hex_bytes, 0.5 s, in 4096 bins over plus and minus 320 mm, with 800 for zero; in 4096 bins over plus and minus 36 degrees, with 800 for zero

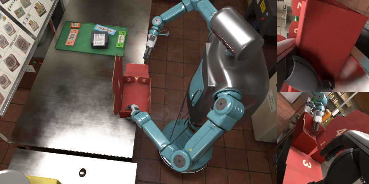R 115 1155 1032, -20 92 -33, -32 -38 -87, 60, tips 15 9 124, 21 84 125, 4 84 125. L -8 1242 633, -53 85 5, -9 0 -100, 18, tips 15 -30 124, 21 -63 125, 4 -62 125. Base. Camera 2115, 4 84 54, 100 -4 0

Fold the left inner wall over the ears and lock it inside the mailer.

80B7107A87848628DD60080080080080080080080080080071579863D84CB657E15D58068777F98017747F58007A8800800800800
